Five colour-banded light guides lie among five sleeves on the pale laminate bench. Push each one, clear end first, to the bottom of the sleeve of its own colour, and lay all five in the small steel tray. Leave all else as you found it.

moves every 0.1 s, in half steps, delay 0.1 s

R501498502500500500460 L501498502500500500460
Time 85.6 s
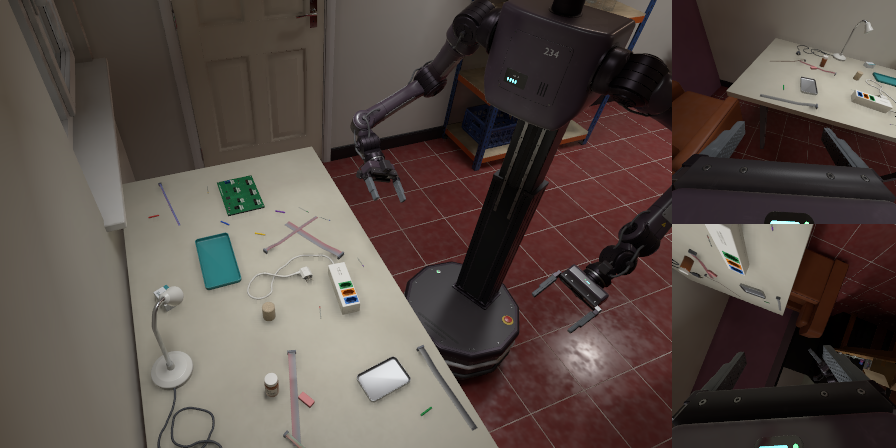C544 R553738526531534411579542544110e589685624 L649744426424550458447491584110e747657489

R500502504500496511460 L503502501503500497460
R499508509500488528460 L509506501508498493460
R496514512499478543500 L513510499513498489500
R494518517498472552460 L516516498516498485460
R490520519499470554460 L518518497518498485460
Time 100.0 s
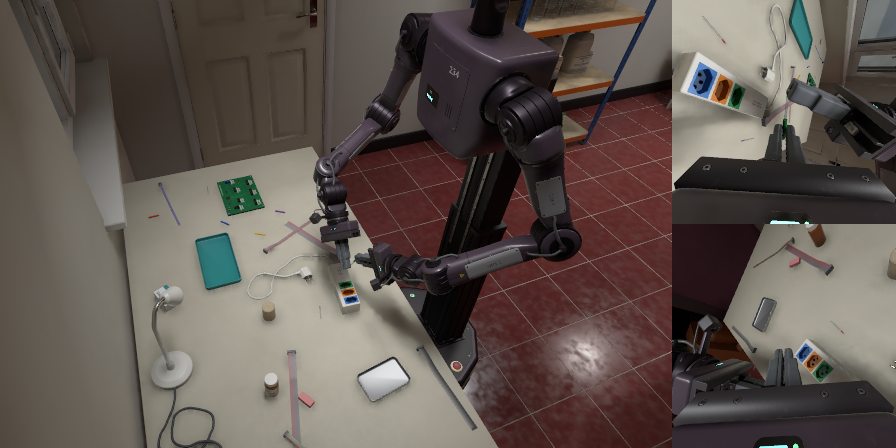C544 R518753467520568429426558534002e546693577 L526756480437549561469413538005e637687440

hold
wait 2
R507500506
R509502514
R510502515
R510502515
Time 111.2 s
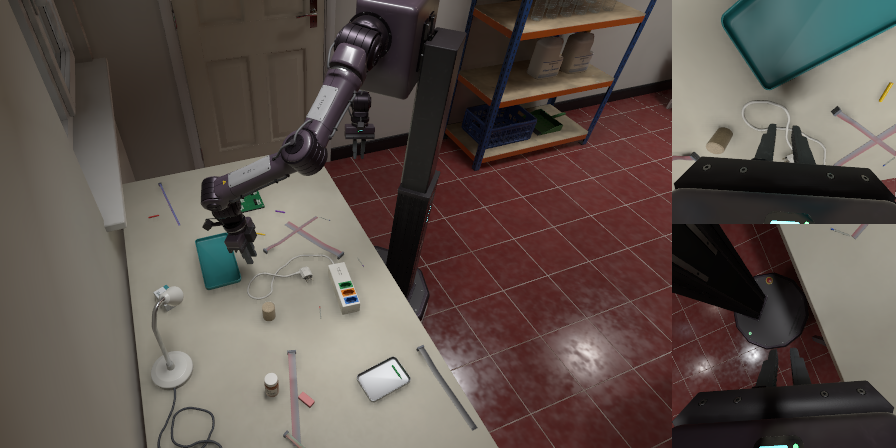C544 R532767623501597474400500496017e586674692 L442773497525597494524500597021e485665489

B528473440
B524478450
B519483462
B512489475
B505496489
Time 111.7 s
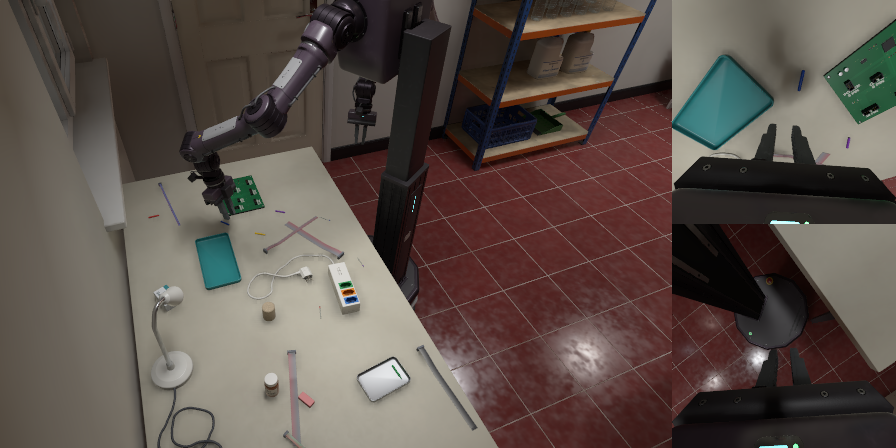C544 R535767647496597474402500518017e601675702 L419773542523597488544500590021e460665525

hold
hold
hold
hold
hold
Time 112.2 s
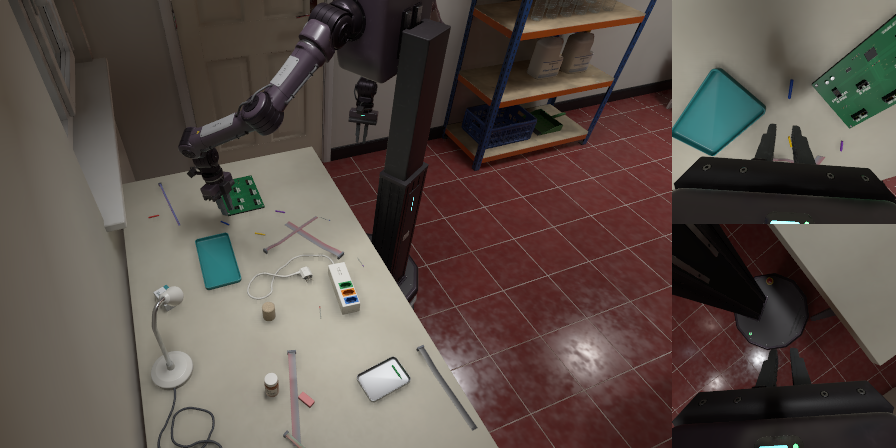C544 R535767647495597475402500519017e603675702 L418773545523597488545500589021e458665528

hold
hold
hold
hold
L497510503
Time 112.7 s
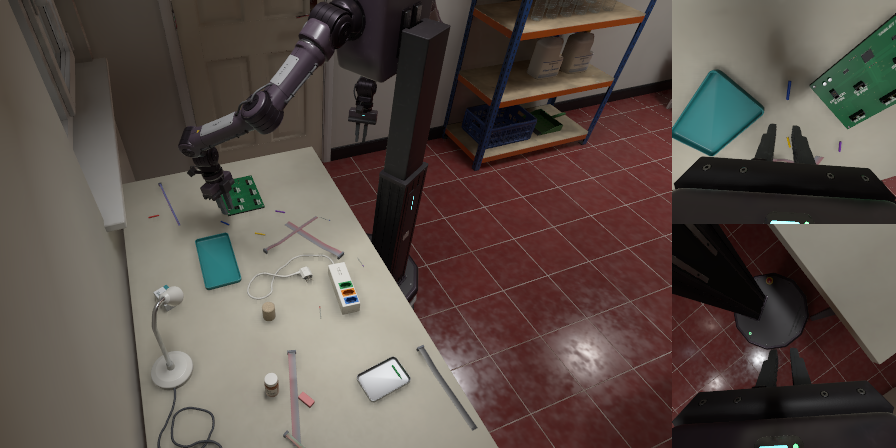C544 R535767648495597475402500519017e603675702 L418773546523597488545500589021e458665529

L493522509
L489534515500502500500
L484546515
R503500501 L485550512500502500500
L489550511
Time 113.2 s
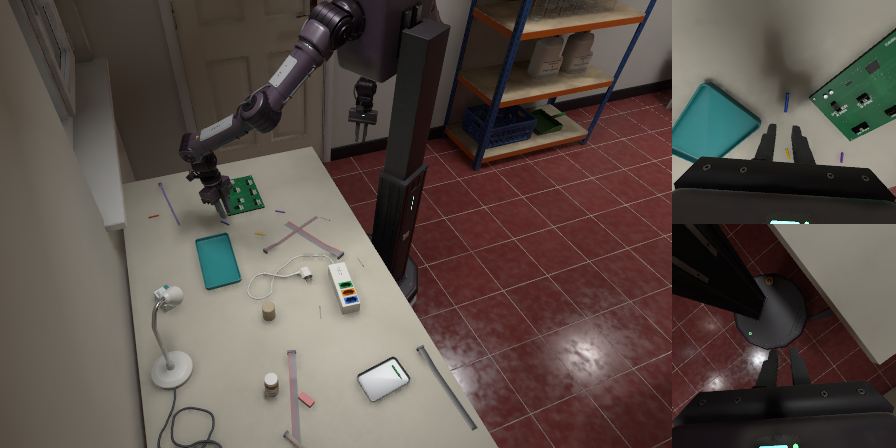C544 R535767648495597475402500520017e603675702 L415781548523597488546500589021e455670537

L494540507
L501526502
L504516499
L502510499
L502504499
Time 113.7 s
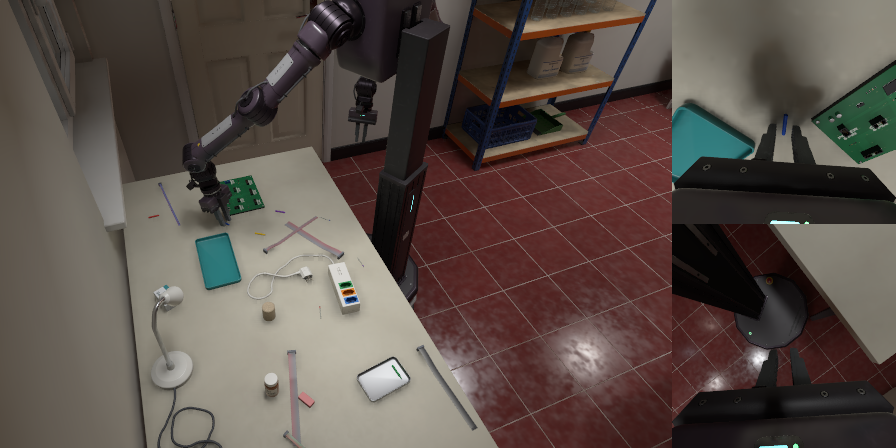C544 R535767648495597475402500519017e603675702 L413791549523596488547500588021e451673551

hold
hold
L504498499500502500479
hold
hold
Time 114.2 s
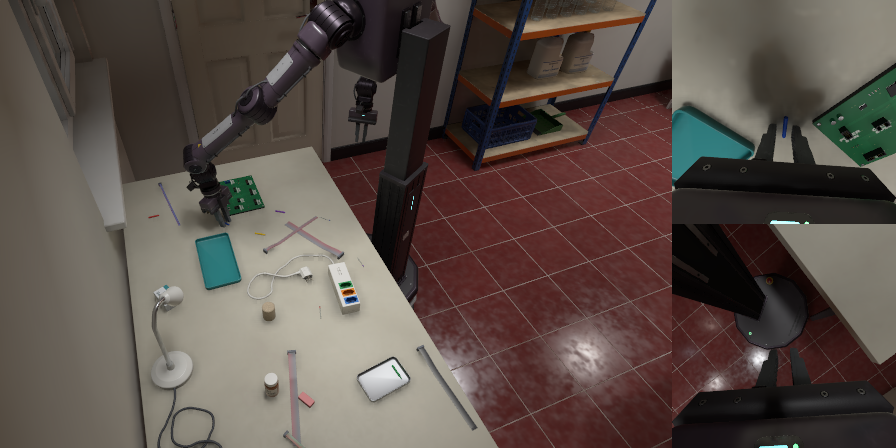C544 R535767648495597475402500519017e603675702 L413792549523597488548500588021e451674553

hold
hold
L503498501
hold
hold
R502502499 L503482501501496502500
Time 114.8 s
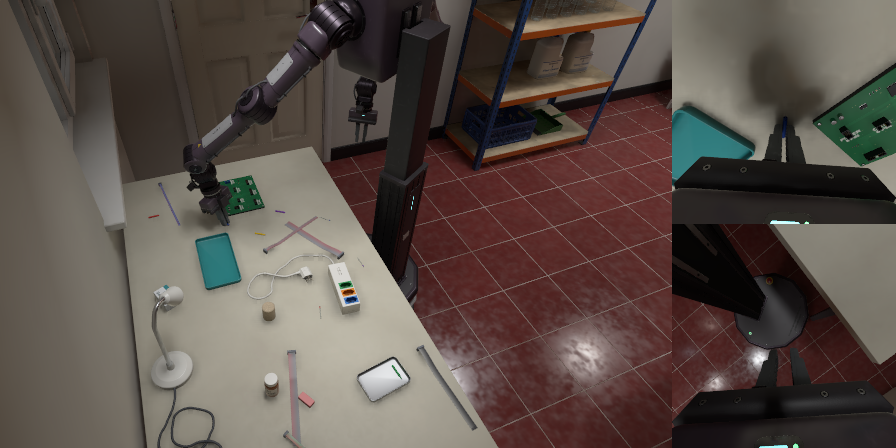C544 R535767648495597475402500519017e603675702 L413792549523596488548500588005e451674553

R502504499 L503462503501488504500
R502506499 L505444513503470503500
R503508501 L507432529508454503500
R501510502 L508438548510446503500
R501510502 L509454567510444503500
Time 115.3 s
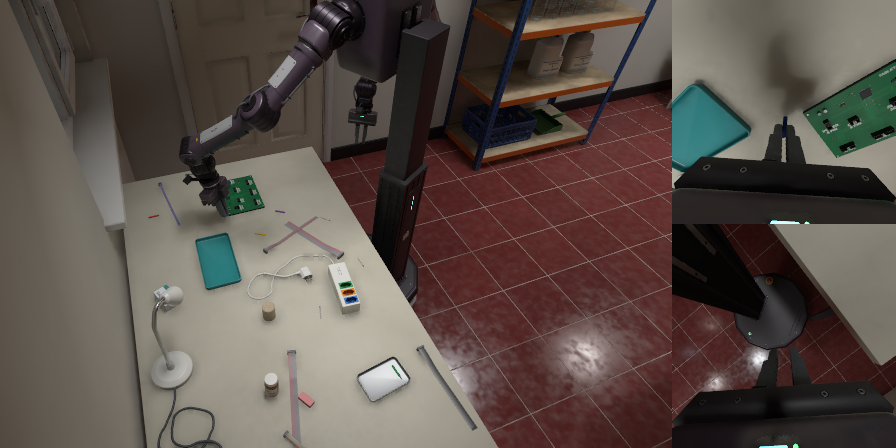C544 R535768648495597475402500520017e602675702 L413781553522597495528498596005e455670538

R501508502 L509470580509444501500e523516493
R501508502 L511478584510444498500
R501510502 L513482585511444494500
R502510499 L512484581511444494500
R502508499 L510488576508448493500
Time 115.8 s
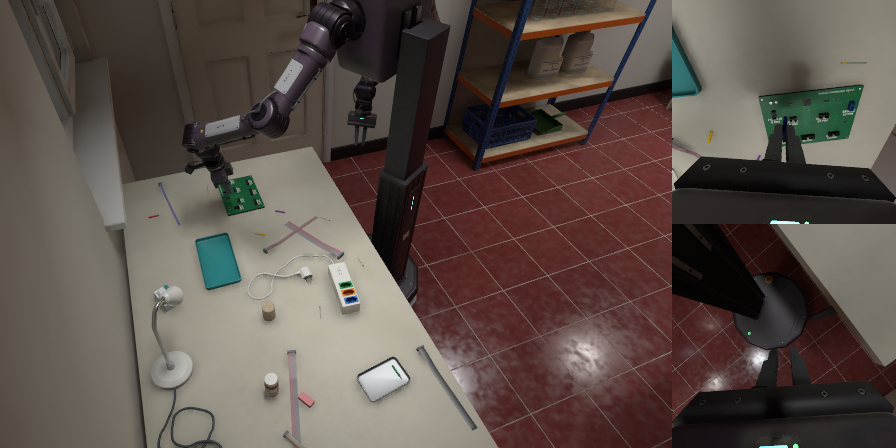C544 R535771648495597475402500520017e602676702 L415772574520597515474490596005e462674535

R503506501 L509488569508456493500
R503504501 L508488555508462493500
R502504499 L505492536508468493500
R502502499 L505496519505482496500
L504498505502494499500
